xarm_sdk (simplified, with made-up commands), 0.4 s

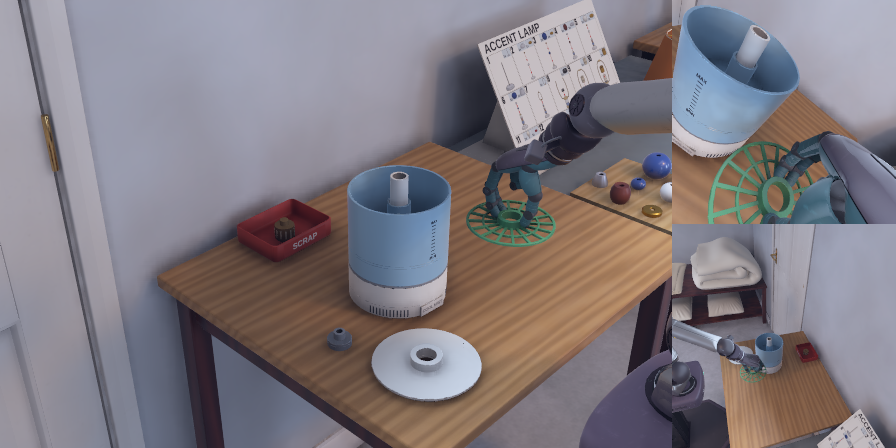R 430 -70 141, 1 0 -100, 100 0 1, 35, tips 15 22 124, 24 72 125, 7 71 125, -10 42 56, -22 42 51. Base. Camera -273 967 867, 63 -59 -52, -69 -72 -2
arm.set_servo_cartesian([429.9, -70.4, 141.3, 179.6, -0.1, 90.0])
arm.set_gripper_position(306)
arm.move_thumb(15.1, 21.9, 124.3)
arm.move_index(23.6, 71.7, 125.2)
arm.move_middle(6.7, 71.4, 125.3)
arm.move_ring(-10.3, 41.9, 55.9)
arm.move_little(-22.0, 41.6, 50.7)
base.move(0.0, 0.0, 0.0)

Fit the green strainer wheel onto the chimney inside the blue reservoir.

arm.set_servo_cartesian([460.6, -35.2, 252.4, 177.2, -0.3, 89.8])
arm.set_gripper_position(174)
arm.move_thumb(17.0, 39.0, 120.4)
arm.move_index(22.5, 63.2, 124.1)
arm.move_middle(6.5, 62.9, 123.0)
arm.move_ring(-10.6, 42.1, 55.8)
arm.move_little(-21.6, 41.6, 50.5)
